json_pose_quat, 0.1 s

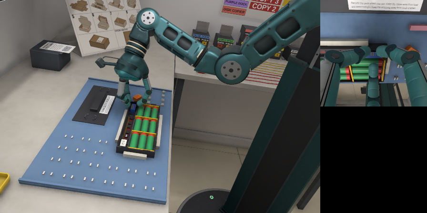R 367 -354 869, -5 1 -100, -95 -31 4, 21, tips 0 -14 152, 12 7 152, -24 14 153. Base. Camera 769 194 1296, -59 -60 -54, -77 62 14
{"arm": {"position": [0.367, -0.354, 0.869], "rotation": [0.010, 0.810, -0.585, -0.024], "gripper": 0.021, "thumb": [0.000, -0.014, 0.152], "index": [0.012, 0.007, 0.152], "middle": [-0.024, 0.014, 0.153]}, "base": [0.000, 0.000, 0.000]}

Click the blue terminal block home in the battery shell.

{"arm": {"position": [0.367, -0.354, 0.878], "index": [0.012, 0.007, 0.153]}}
